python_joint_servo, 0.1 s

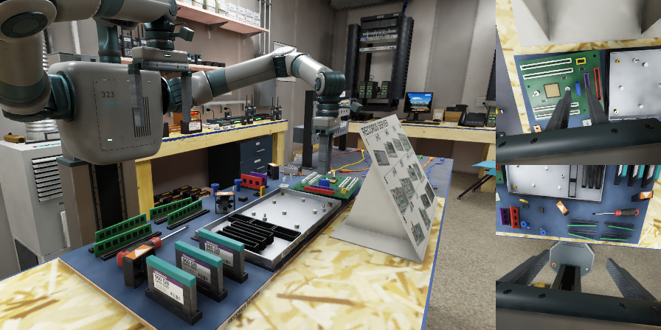R joints 109 19 -72 127 -61 97 -67, 361 -28 255, 0 0 -100, 0 -100 0, 128. L joints 119 49 -128 97 107 -73 -133, 619 367 88, 0 0 -100, 14 -99 0, 32. Torso joints 635. Camera 993 -475 325, -61 75 -24, 78 63 0
right.servo_j([1.907, 0.324, -1.258, 2.211, -1.062, 1.699, -1.171])
right.gripper.move(0.128)
left.servo_j([2.077, 0.856, -2.237, 1.695, 1.865, -1.272, -2.314])
left.gripper.move(0.032)
torso.move(0.635)

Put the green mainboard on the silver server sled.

left.servo_j([2.000, 0.877, -2.174, 1.696, 1.806, -1.276, -2.296])
left.gripper.move(0.019)
